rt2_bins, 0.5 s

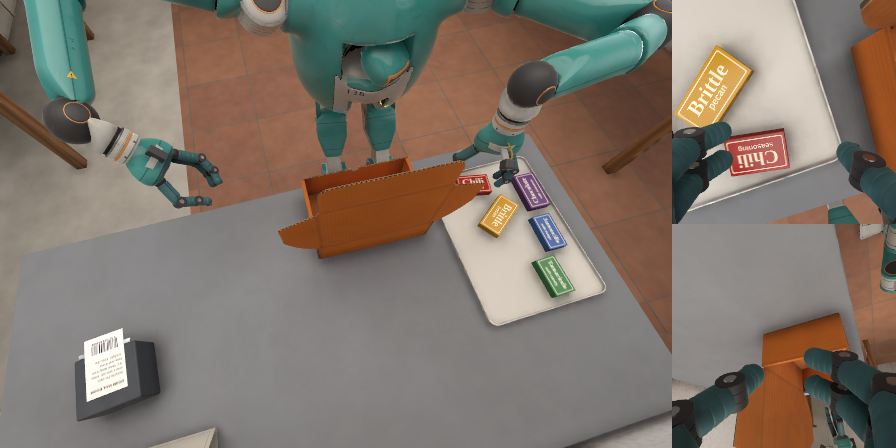R 410 -404 190, 21 63 -75, -95 31 -1, 29, tips 0 -24 145, 12 23 146, -12 23 147. L 433 188 131, 13 -3 -99, -27 -96 -1, 78, tips 0 48 145, 12 -47 147, -12 -46 146. Base. Camera 771 -186 753, -40 5 -92, 15 99 -1

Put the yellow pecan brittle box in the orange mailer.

0 128 128 128 128 128 128 194 128 128 128 128 128 128 128 128 128 159 171 122 127 129 55 97 128 128 128 128 128 128 128 128 128 128 128 128
